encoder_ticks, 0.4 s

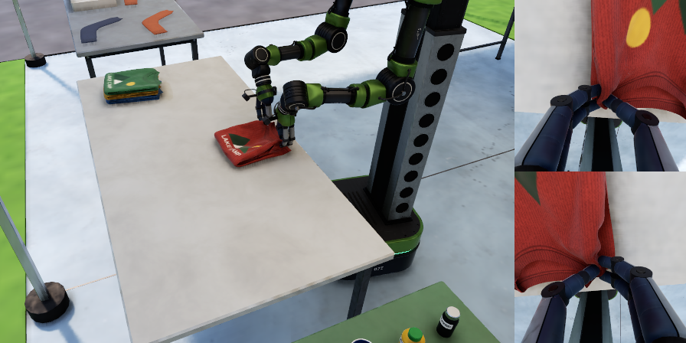R joints -20 12 83 39 -89 101, 497 6 41, -1 -1 -100, 19 -98 0, 0, tips 0 -9 144, 12 5 146, -12 4 146. L joints 3 -2 100 40 -92 102, 463 169 42, -2 0 -100, 19 -98 0, 0, tips 0 9 144, 12 -3 147, -12 -4 146. Torso joints 667. Base. Camera 811 1383 912, -16 -77 -62, -98 21 0
1818,2184,2998,2494,1039,3195,0,0,-9,144,12,5,146,-12,4,146,2079,2030,3185,2499,1004,3212,0,0,9,144,12,-3,147,-12,-4,146,667,0,0,2048

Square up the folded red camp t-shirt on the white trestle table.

1819,2175,3006,2496,1045,3190,0,0,14,130,12,-15,135,-12,-15,135,2079,2022,3192,2497,1010,3207,0,0,-16,129,12,18,135,-12,16,135,667,0,0,2048
